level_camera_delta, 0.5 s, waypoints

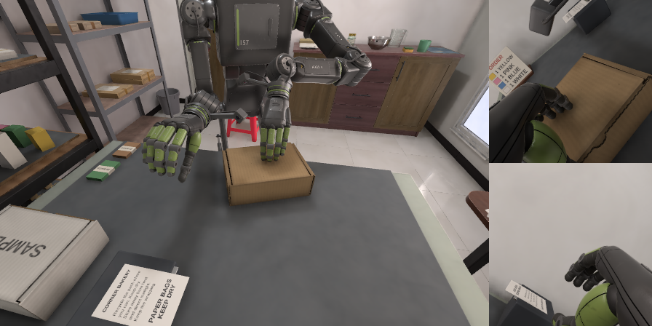R -131 261 314, -15 62 -77, -11 -79 -61, 45, tips 15 17 124, 21 77 125, 4 78 125, -12 78 121, -28 80 109. L 63 345 521, -2 99 -10, 18 10 98, 82, tips 15 1 125, 21 -94 125, 4 -98 125, -12 -95 122, -27 -93 108. Base. Camera 437, 0 61 79, 100 1 0

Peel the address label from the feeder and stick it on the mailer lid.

R500500500501499500501t500500500i500500500m500499500r500500500l500500500 L540467485503523500455t500479500i500525500m500526500r500524500l500522501 B500500500
